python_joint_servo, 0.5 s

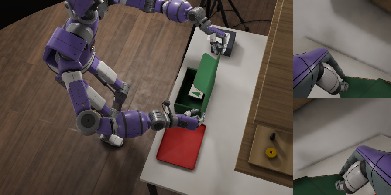R joints 85 55 -79 87 59 -11 87, 647 -176 185, 30 82 -50, 94 -34 1, 5, tips 15 32 124, 16 61 125, 6 43 74, -10 40 66. L joints 53 35 -21 87 61 -41 50, 647 177 185, 29 -81 -50, -94 -34 0, 2, tips 15 -35 124, 16 -60 125, 6 -44 74, -10 -40 66. Torso joints 459. Base. Camera 786 -908 1654, -24 44 -87, 94 34 -9
right.servo_j([1.481, 0.961, -1.370, 1.525, 1.032, -0.199, 1.525])
right.gripper.move(0.005)
right.move_thumb(0.015, 0.032, 0.124)
right.move_index(0.016, 0.061, 0.125)
right.move_middle(0.006, 0.043, 0.074)
right.move_ring(-0.010, 0.040, 0.066)
left.servo_j([0.924, 0.617, -0.359, 1.523, 1.068, -0.715, 0.876])
left.gripper.move(0.002)
left.move_thumb(0.015, -0.035, 0.124)
left.move_index(0.016, -0.060, 0.125)
left.move_middle(0.006, -0.044, 0.074)
left.move_ring(-0.010, -0.040, 0.066)
torso.move(0.459)
base.move(0.000, 0.000, 0.000)

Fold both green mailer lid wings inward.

right.servo_j([1.437, 0.928, -1.301, 1.536, 0.952, -0.248, 1.579])
right.gripper.move(0.000)
right.move_thumb(0.015, 0.037, 0.124)
right.move_index(0.017, 0.052, 0.126)
right.move_middle(0.006, 0.043, 0.075)
right.move_ring(-0.010, 0.041, 0.065)
left.servo_j([0.931, 0.584, -0.372, 1.534, 1.007, -0.720, 0.921])
left.gripper.move(0.000)
left.move_thumb(0.015, -0.041, 0.124)
left.move_index(0.017, -0.052, 0.125)
left.move_ring(-0.010, -0.041, 0.067)
